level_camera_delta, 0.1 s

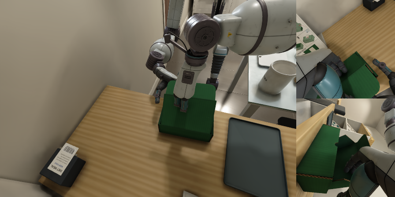R 12 535 391, -31 22 -93, 89 -29 -36, 65, tips 21 17 153, 30 98 155, 6 108 155. L 88 468 369, 15 92 36, 35 -39 85, 70, tips 21 -12 153, 30 -103 154, 6 -103 155. Base. Camera 1500, -10 79 60, 99 13 0

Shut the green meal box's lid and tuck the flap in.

R500500499500500500498t500500500i500500500m499496500 L501502501501500500499t500500500i500500500m500501501 B500500500
